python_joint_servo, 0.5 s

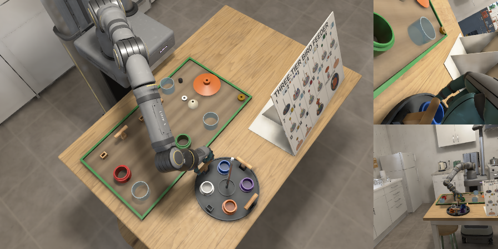R joints 22 73 -10 46 -128 -74 39, 591 -140 71, 27 -1 -96, 2 100 -1, 38, tips 13 5 104, 12 73 105, 5 38 52. Torso joints 558. Base. Camera 811 -401 1001, -35 32 -88, 76 65 -7
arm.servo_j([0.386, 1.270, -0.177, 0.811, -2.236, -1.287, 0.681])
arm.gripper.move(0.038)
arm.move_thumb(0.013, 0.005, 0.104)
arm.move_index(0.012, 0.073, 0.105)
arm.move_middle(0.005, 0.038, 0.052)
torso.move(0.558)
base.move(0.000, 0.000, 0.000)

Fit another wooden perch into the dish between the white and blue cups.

arm.servo_j([0.393, 1.308, -0.176, 0.773, -2.231, -1.292, 0.683])
arm.gripper.move(0.023)
arm.move_thumb(0.013, 0.013, 0.104)
arm.move_index(0.013, 0.066, 0.105)
